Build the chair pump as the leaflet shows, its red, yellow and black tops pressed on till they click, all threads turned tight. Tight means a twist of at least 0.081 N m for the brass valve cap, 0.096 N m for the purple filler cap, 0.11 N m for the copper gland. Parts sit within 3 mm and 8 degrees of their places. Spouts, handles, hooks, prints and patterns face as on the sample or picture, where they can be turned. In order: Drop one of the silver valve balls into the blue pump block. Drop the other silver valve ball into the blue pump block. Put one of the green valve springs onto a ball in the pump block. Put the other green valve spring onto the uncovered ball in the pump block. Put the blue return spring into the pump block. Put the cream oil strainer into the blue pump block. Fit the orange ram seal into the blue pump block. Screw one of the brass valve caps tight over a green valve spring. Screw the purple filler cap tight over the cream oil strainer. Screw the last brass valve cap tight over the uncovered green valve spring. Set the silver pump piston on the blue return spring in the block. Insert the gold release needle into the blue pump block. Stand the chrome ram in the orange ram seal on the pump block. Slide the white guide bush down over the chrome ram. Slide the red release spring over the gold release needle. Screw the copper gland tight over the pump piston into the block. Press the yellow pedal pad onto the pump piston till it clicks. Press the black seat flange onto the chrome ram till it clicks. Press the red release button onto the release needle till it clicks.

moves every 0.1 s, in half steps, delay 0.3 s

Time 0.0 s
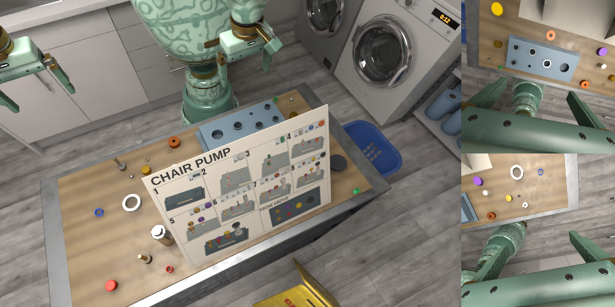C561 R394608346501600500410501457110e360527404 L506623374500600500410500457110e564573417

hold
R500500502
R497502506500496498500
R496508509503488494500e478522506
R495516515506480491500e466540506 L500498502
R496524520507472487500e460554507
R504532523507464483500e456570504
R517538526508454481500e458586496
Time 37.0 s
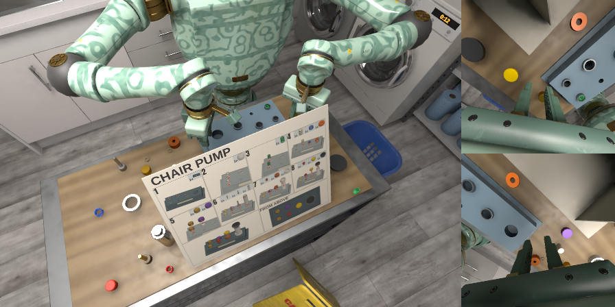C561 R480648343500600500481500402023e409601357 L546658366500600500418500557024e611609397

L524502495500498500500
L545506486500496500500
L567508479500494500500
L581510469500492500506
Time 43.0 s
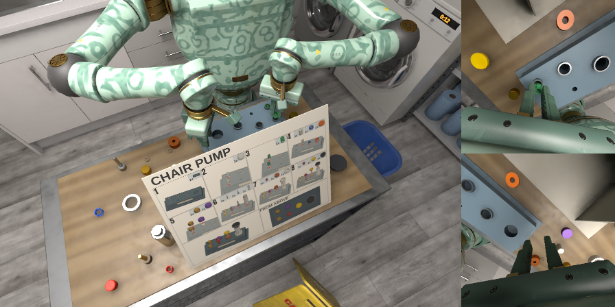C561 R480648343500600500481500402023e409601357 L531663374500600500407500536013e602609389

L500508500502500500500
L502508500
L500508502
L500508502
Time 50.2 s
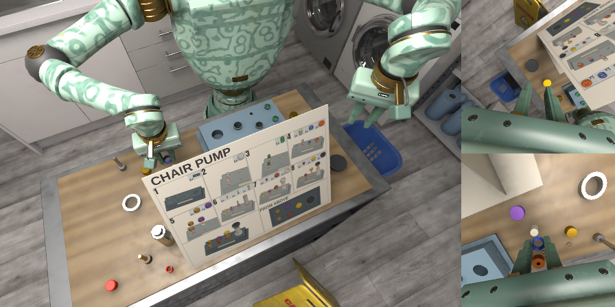C561 R454661336500600500405500470021e389606370 L570624336500600501407500536024e608587394

R590490560500492498500
R593492562500492500500
R592494560502494500500
R588502557502496498500
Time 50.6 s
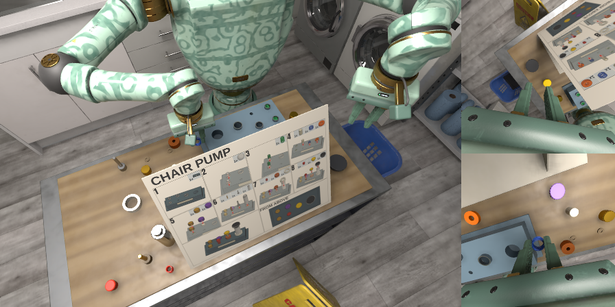C561 R474659350500600500406500465021e402604360 L570624336500600501407500536024e608587394

R576512549500496498500
R549522534
R523528517
R508520506
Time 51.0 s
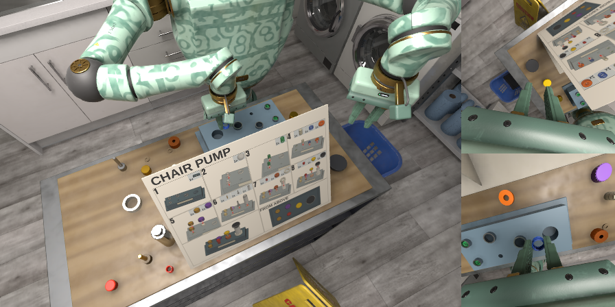C561 R494658363500600500408500461021e423601352 L571624336500600501407500536024e608587394

hold
hold
R498498500500498500500
hold
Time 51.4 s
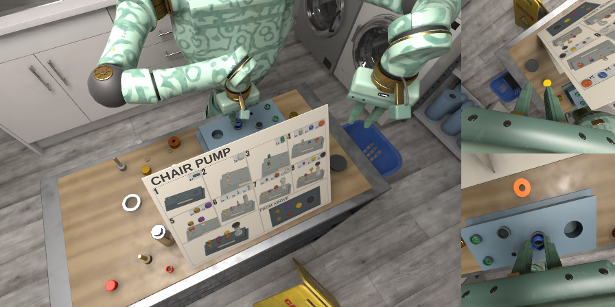C561 R502663368500600500408500460021e431604351 L570624336500600501407500536024e608587394

hold
hold
R500504502
R500506502
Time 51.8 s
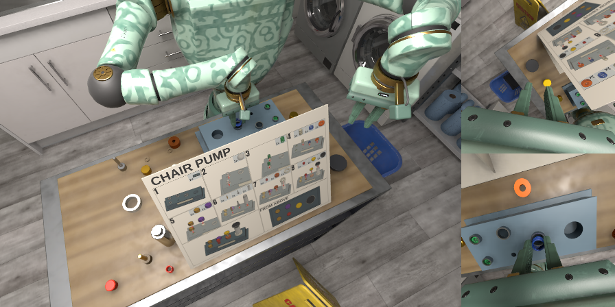C561 R502663368500600500409500459021e431604351 L570624336500600501407500536024e608587394

R498508500
R498508500
R500508502
R500506502
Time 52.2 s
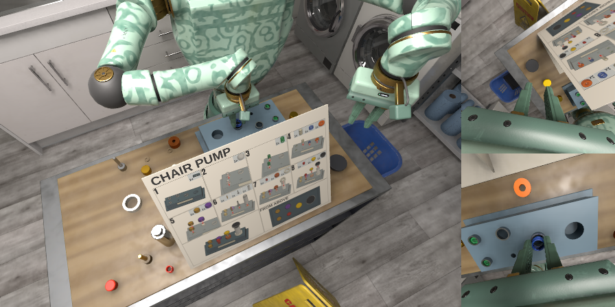C561 R502664368500600500409500459021e431605351 L570624336500600501407500536024e608587394

R500504500
hold
hold
hold
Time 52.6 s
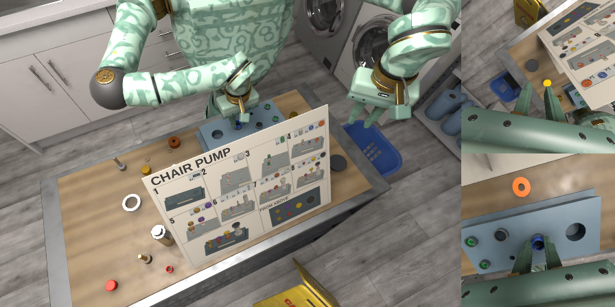C561 R501666368500600500409500459021e431606351 L570624336500600501407500536024e608587394

R500498502500500500511
hold
hold
hold
hold
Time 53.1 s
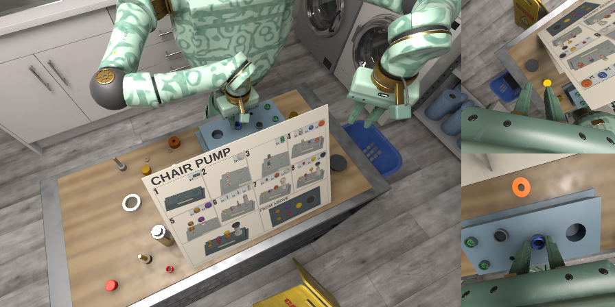C561 R502666367500600500409500459032e431606351 L570624336500600501407500536024e608587394

hold
R494484498500504500500
R486470493500508500503
R463470475500518500500
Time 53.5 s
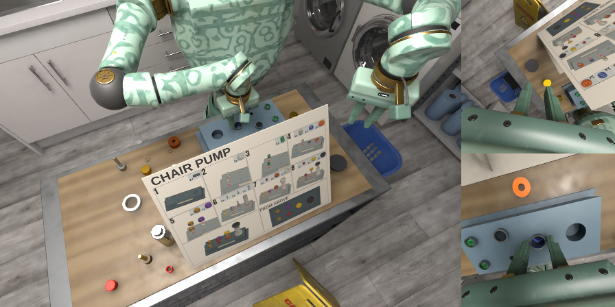C561 R502666368500600500409500459032e431606351 L570624336500600501407500536024e608587394

R436480458500528500500e427488515
R422490449500534500500e415496521
R420498447500536500500e417498527
R420502445500538500500e423498531
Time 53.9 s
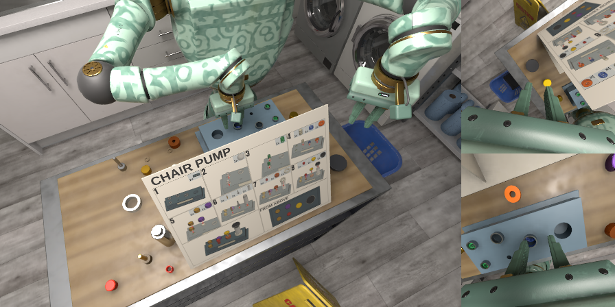C561 R496661363500600500405500469035e426602351 L571624336500600501407500536024e608587394

R418502445500538500500e423500537
R412504441500530502500
R410504440500522502500
R412510441
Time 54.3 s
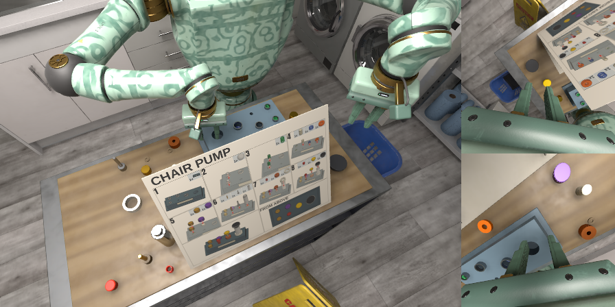C561 R478660351501600500400501497035e407602357 L570624336500600501407500536024e608588394

R420516445
R449528466498500500500
R475532483
R492522494
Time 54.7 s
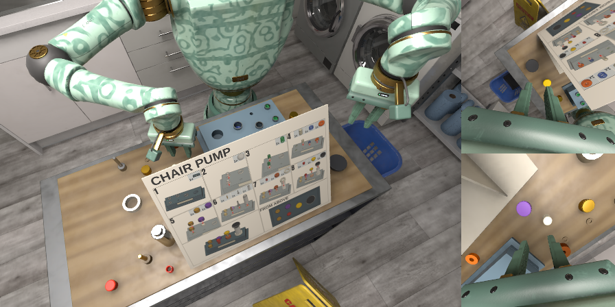C561 R458662338501600501401501510035e393602366 L570624336500600501407500536024e608587394

hold
hold
R500498502
R500502502
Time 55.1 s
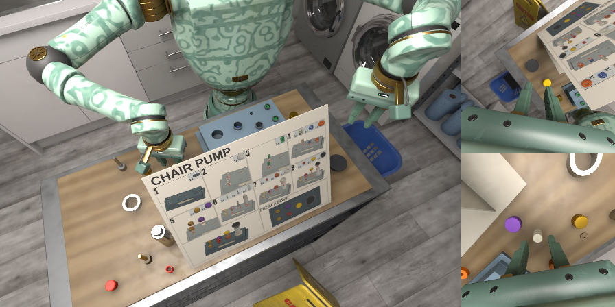C561 R453668334501600500401501510035e390605369 L570624336500600501407500536024e608587394

R502514502
R502528502
R502530502
R500524502
R500514502
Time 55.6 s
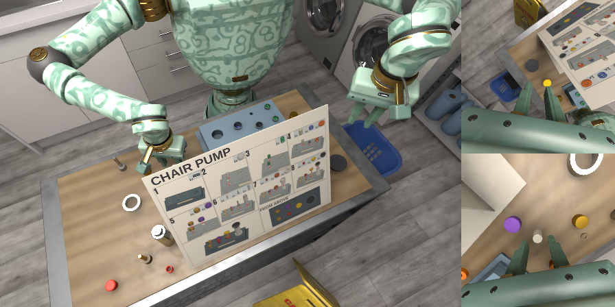C561 R453669334501600500401501510035e390606369 L570623336500600501407500536024e608587394

hold
hold
R500498500500500500480
hold
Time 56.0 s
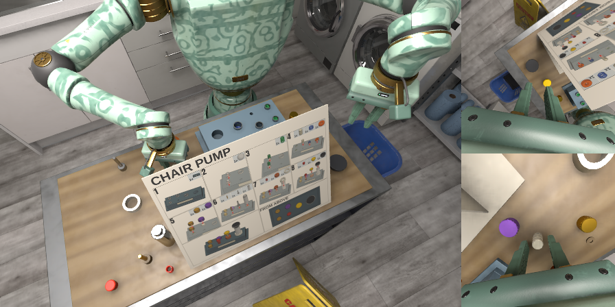C561 R453674334501600500401501510035e390609369 L570624336500600501407500536024e608587394

hold
hold
hold
hold
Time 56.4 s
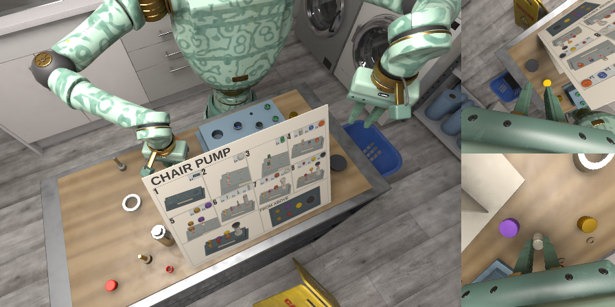C561 R453674334501600500401501510018e390609369 L570624336500600501407500536024e608587394

R500478502
R504454504
R520434511500498500500
R539424520500494500500
R561438532500488502500
R578456541500482502500
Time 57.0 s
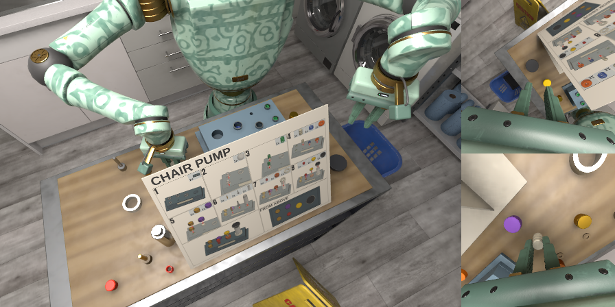C561 R454668335501600500401501510018e390607369 L570624336500600501407500536024e608587394

R588470547502480500500
R590478548502478500500
R590482548500476500500
R592486548500476498500
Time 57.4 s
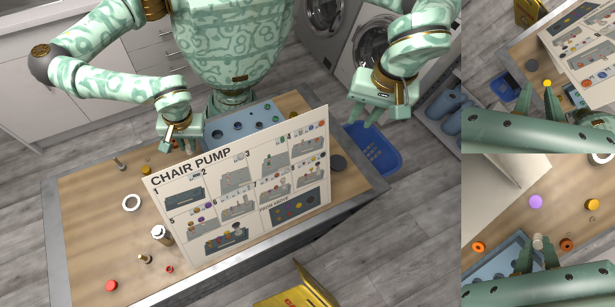C561 R469655342500600500400500499018e397600363 L570624336500600501407500536024e608587394

R592492548500478498500
R592494548500476498500e591500474
R592498546502476500500e597504480
R592502546502480500500e598504486
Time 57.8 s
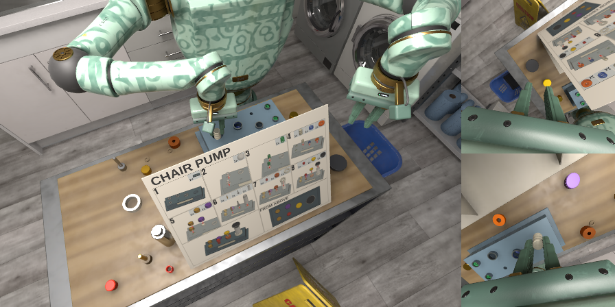C561 R489652353500600500402500482018e414596355 L570624336500600501407500536024e608587394

R588510543500482498500e594510494
R576518537500484498500e578518499
R549526524500490498500
R520532511500496498500
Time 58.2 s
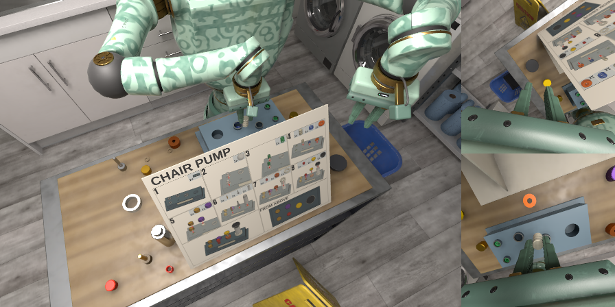C561 R512653364499600501407500464018e441596350 L571624336500600501407500536024e608587394

R504520502
R500506500
hold
hold
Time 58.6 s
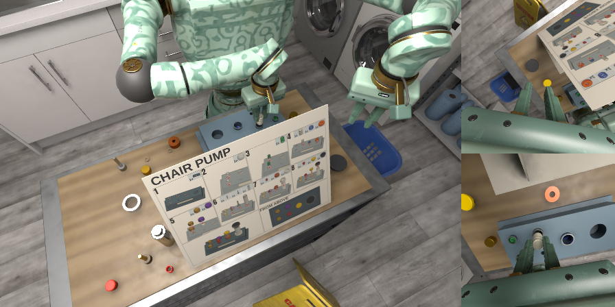C561 R518658368500600501409500459018e448600350 L570624336500600501407500536024e608588394

hold
R500504502
R500508502
R500508500
R500508500
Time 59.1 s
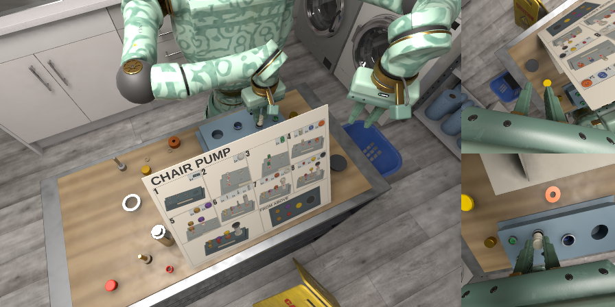C561 R518658368500600501409500459018e448601350 L570624336500600501407500536024e608588394

R500508502
R500508502
R500510502
R500510500
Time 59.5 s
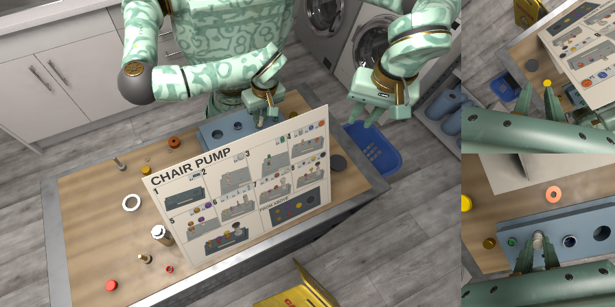C561 R519660368500600501409500459018e448602350 L570624336500600501407500536024e608588394

R500508500
R500508500
R500508502
R500510502
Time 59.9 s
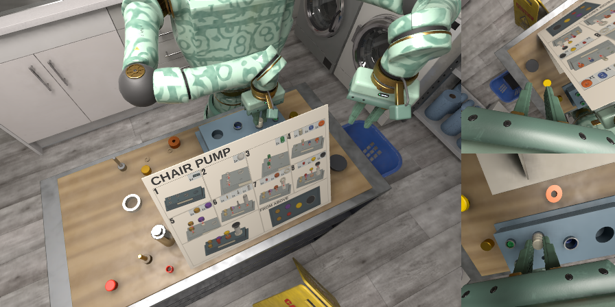C561 R519663368500600501409500459018e448604350 L570624336500600501407500536024e608588394

R500510500
R500508500
hold
R500500502
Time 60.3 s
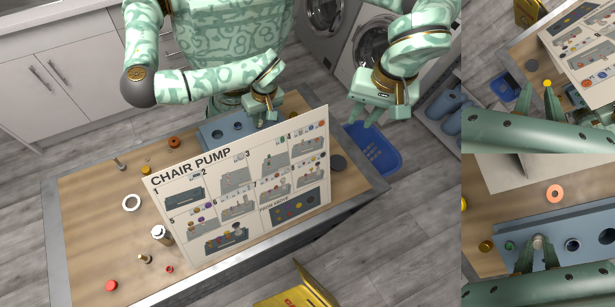C561 R519665368500600501409500459018e448605350 L570624336500600501407500536024e608588394

hold
hold
R500500500500500500511
hold
hold
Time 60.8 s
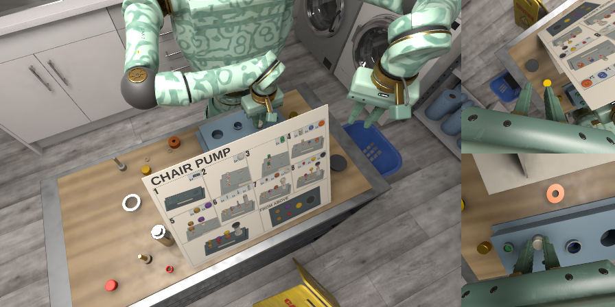C561 R519666368500600501409500459018e448606351 L570624336500600501407500536024e608588394

hold
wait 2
R498486500
R498472496
R495468476496500498500
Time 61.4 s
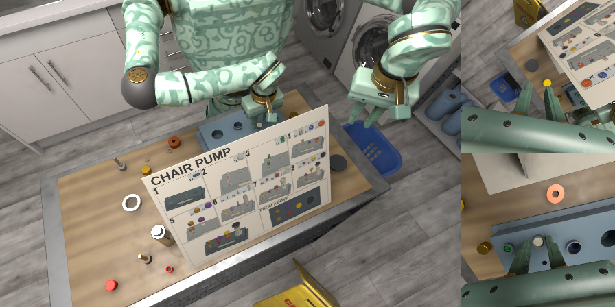C561 R519666368500600501409500459029e448606351 L570624336500600501407500536024e608588394

R490474454492500496522e478494499
R487494434490500496500
R485520425488500494500
R485542427488500494500
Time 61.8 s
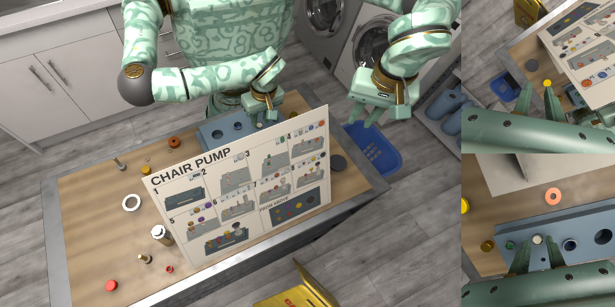C561 R518661365501600500409500459029e447603350 L571623336500600501407500536024e608588394

R488554442490500496500
R493550468
R498538488
R500520498
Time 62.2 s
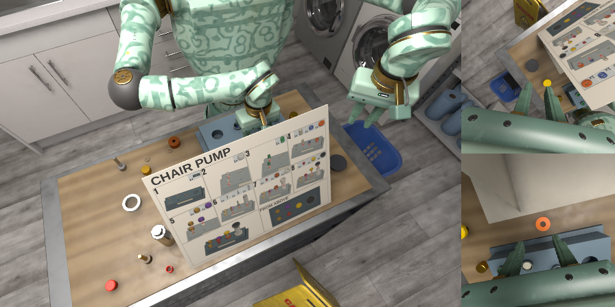C561 R515665350504600492409501459051e440608350 L570624336500600501407500536024e608587394

hold
R500500502
hold
hold
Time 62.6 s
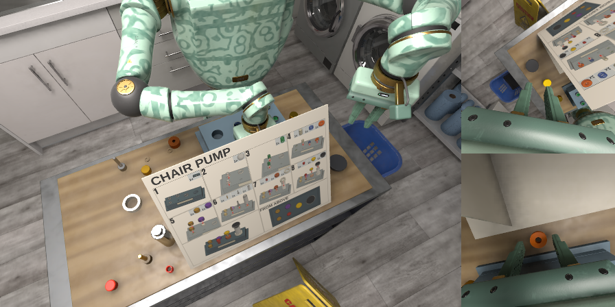C561 R514673345505599489409500459051e439614351 L570624336500600501407500536024e608587394

hold
R500512502
R500526502
R500528502
R498522502
R498512502
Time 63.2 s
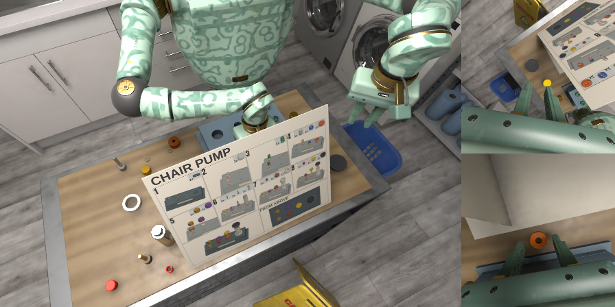C561 R514674345505599489409500459051e439615352 L570623336500600501407500536024e608587394

hold
hold
R500498500500500498480
hold
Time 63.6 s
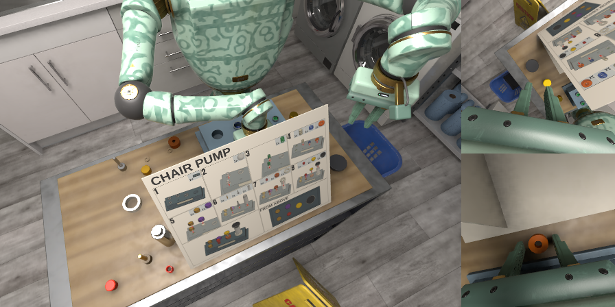C561 R514679346505599489409500459051e439618352 L570624336500600501407500536024e608587394

hold
R500500502
hold
hold
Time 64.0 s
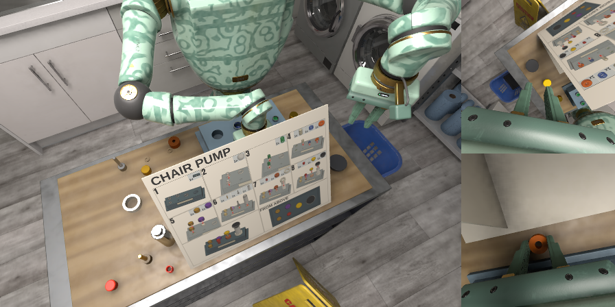C561 R514679345506599489409501459031e439618352 L570624336500600501407500536024e608587394

R498478502
R496454502
R490432506e490460492
R476418513e478450493
R455426524
R435442533
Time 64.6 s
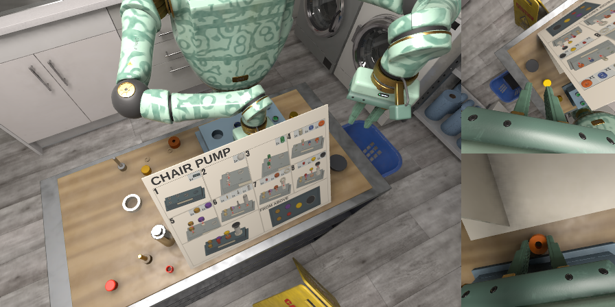C561 R514675346506599489409501459031e438615352 L570624336500600501407500536024e608587394

R420464541
R412482546
R420506543500500502500
R433526535
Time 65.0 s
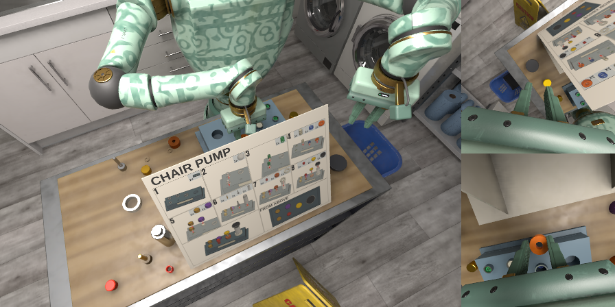C561 R505659350506599488409501459031e429604351 L571624336500600501407500536024e608587394

R461536522
R484538511e486534509
R496524502
hold
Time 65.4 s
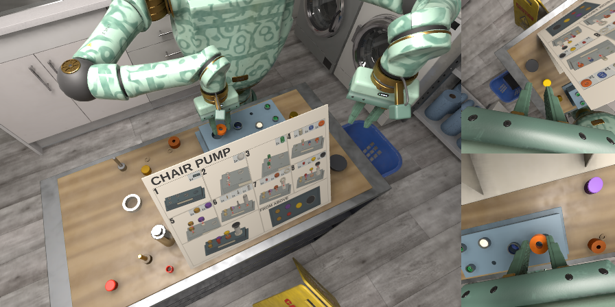C561 R488660359506599488409501459031e413604355 L570623336500600501407500536024e608587394

hold
hold
R500502502
R500506502
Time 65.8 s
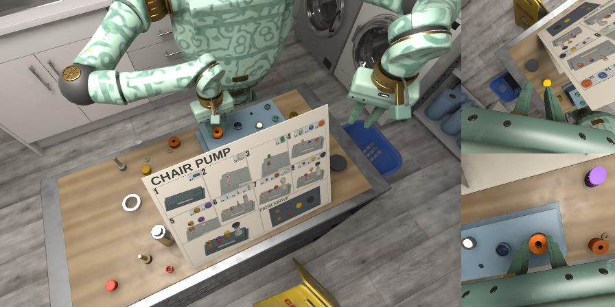C561 R486665360506599488409500459031e411608357 L570624336500600501407500536024e608587394

R500510502
R498510500
R498508500
hold
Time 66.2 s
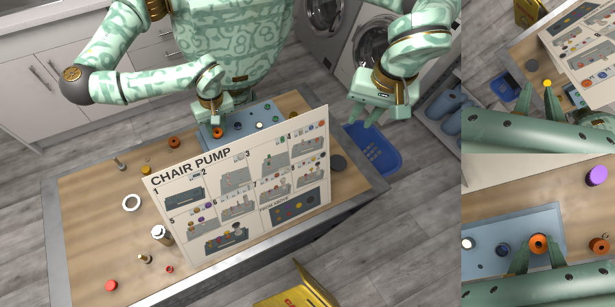C561 R486666360506599488409500459031e411609357 L570624336500600501407500536024e608587394

hold
hold
R500498502500500500512
hold
hold
